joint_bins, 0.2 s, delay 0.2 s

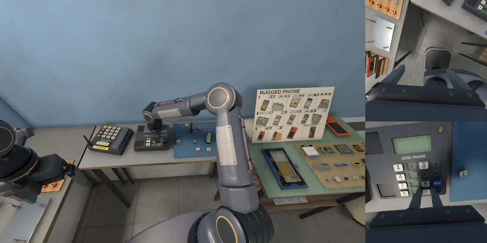R joints 1 55 26 83 -47 62 63, 531 -74 52, 0 0 -100, -31 -95 0, 24. L joints -31 -10 -13 112 -21 85 21, 300 232 289, 0 0 -100, 0 -100 0, 110. Torso joints 538. Base. Camera 48 -28 703, 65 -25 -72, -35 -93 0

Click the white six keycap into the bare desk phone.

128 126 129 128 130 130 127 69 128 128 128 128 128 128 128 255 128 128 128 128
